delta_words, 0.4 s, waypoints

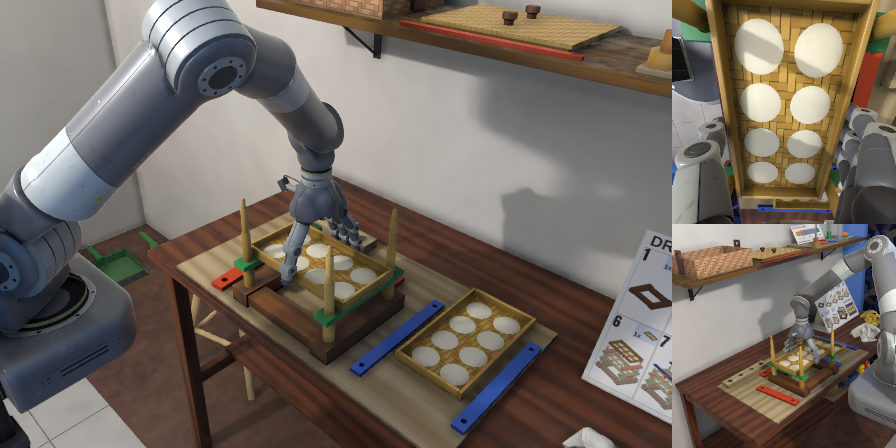R -26 653 941, 1 100 1, 69 -1 72, 148, tips 0 -86 178, 30 85 179, 0 85 179, -30 85 179. Camera 786, 1 52 85, 100 -2 0

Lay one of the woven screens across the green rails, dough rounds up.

R up 1 tipaway 0 open 5t500497500i500503500m500503500r500503500
